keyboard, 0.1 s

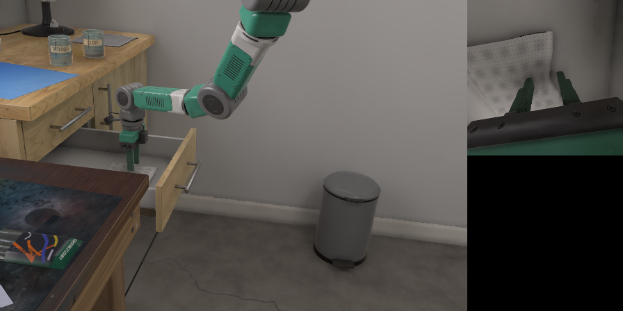R -280 651 1334, 0 100 0, 13 0 99, 40. Base. Camera 1292, 3 41 91, 100 -6 0

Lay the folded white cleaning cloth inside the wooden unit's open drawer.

> d2 r8 s1
